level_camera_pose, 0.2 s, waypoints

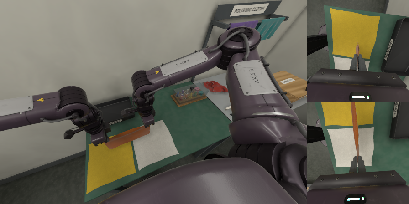R -36 509 281, 0 100 0, -39 0 92, 2. L -229 509 201, 0 100 0, -39 0 92, 2. Base. Camera 684, 0 75 66, 100 0 0
R491627320500600500461500592002 L443627300500600500461500592002 B500500500

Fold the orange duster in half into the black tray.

R489627322500600501461499592000 L441627301499600501461499592000
